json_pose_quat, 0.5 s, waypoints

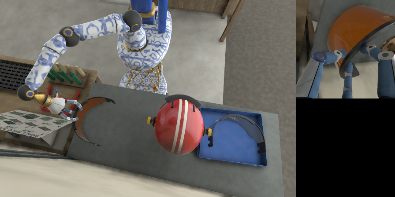R 589 -227 137, 3 49 -87, 4 87 49, 39, tips 0 -7 144, 28 26 147, -28 26 147. Base. Camera 759 262 1012, -35 -11 -93, -20 98 -4
{"arm": {"position": [0.589, -0.227, 0.137], "rotation": [0.009, 0.025, 0.967, 0.254], "gripper": 0.039, "thumb": [0.000, -0.007, 0.144], "index": [0.028, 0.026, 0.147], "middle": [-0.028, 0.026, 0.147]}, "base": [0.000, 0.000, 0.000]}

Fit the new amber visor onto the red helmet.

{"arm": {"position": [0.539, -0.168, 0.292], "rotation": [0.049, 0.152, 0.947, 0.278], "gripper": 0.025, "thumb": [0.000, 0.012, 0.132], "index": [0.025, 0.015, 0.146], "middle": [-0.026, 0.014, 0.146]}}
